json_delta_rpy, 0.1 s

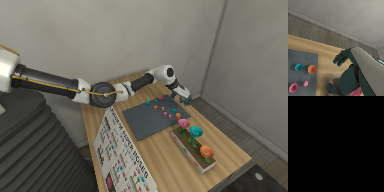R 473 -657 165, -6 4 -100, 34 -94 -6, 55, tips 15 12 124, 24 82 125, 7 82 125, -10 41 66, -22 39 59. Base. Camera -125 -694 697, 71 30 -63, 35 -93 -5

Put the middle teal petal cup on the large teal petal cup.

{"arm": {"position": {"x": 13.3, "y": 19.9, "z": -3.2}, "rotation": {"roll": 0.6, "pitch": 0.3, "yaw": 0.8}}}
